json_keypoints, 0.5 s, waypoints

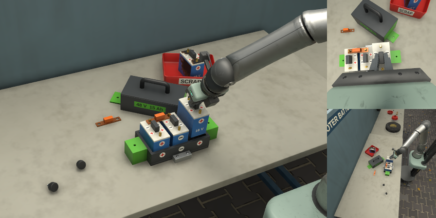R 465 248 1001, 54 1 -84, 2 -100 0, 14. Camera -519 916 1918, 68 -39 -63, -45 -89 6
{"arm": {"points": [400.3, 246.6, 1101.7, 464.7, 264.7, 1000.6, 465.3, 231.0, 1000.6]}}

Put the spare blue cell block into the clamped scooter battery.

{"arm": {"points": [398.3, 247.5, 1096.4, 463.2, 258.8, 995.6, 463.5, 238.8, 995.5]}}
